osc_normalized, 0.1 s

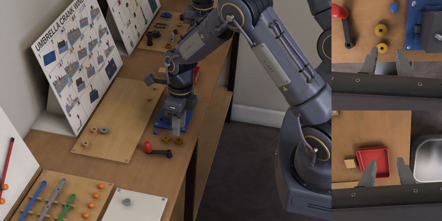R 493 -353 110, 0 0 -100, -100 -3 0, 38. L 459 24 44, 0 0 -100, -8 -100 0, 33. Base. Camera 147 1218 1010, 23 -77 -59, -96 -29 1

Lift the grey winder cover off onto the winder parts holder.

[0.000, 0.000, 0.000, 0.000, 0.000, 0.000, 0.32, 0.029, -0.093, 0.053, -0.001, 0.001, -0.271, -0.30, 0.000, 0.000, 0.000]
